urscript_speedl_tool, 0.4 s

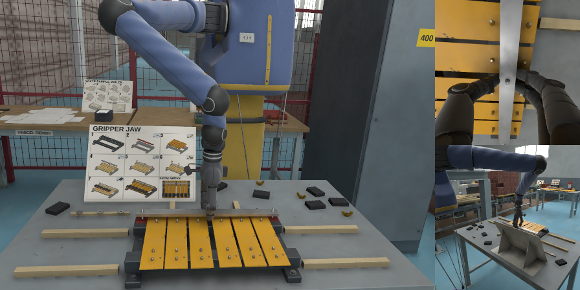R -1 526 973, -1 100 1, -10 -1 100, 26, tips 0 -25 176, 15 23 178, -15 24 177. Base. Camera 607, 1 30 95, 100 -5 0

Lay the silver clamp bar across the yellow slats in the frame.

speedl(in_tool([0.000, 0.000, 0.000, 0.00, 0.00, 0.00]), a=5)
rq_move(239)
set_thumb([0.000, -0.035, 0.017])
set_index([0.000, 0.027, 0.013])
set_middle([0.000, 0.027, 0.010])
set_base([0.000, 0.000, 0.000])
